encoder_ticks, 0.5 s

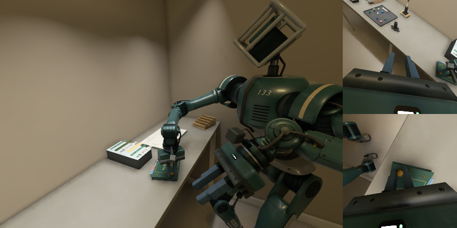R joints 71 20 -82 88 -108 90 -26, 469 -45 32, 0 0 -100, 100 5 0, 17. L joints 53 77 -46 133 52 -62 -131, 484 272 232, 79 -16 -60, -19 -98 1, 30. Torso joints 363. Base. Camera 610 525 510, -24 -92 -31, -96 27 -5
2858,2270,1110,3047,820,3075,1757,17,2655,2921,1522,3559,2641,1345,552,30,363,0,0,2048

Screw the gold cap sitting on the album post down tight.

2836,2269,1133,3043,804,3092,2042,0,2655,2920,1522,3559,2641,1344,552,30,363,0,0,2048
